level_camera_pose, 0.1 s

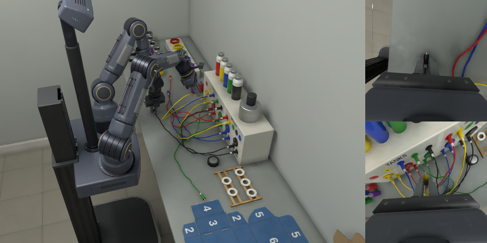R 83 1079 1498, 46 88 -7, -12 -1 -99, 12. L -166 1286 1619, -11 97 24, 91 0 41, 12. Base. Camera 1301, 0 65 76, 100 0 0
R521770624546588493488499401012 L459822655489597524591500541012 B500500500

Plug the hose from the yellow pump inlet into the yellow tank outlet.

R524773637547588501504499400000 L459822655489597524591500541000
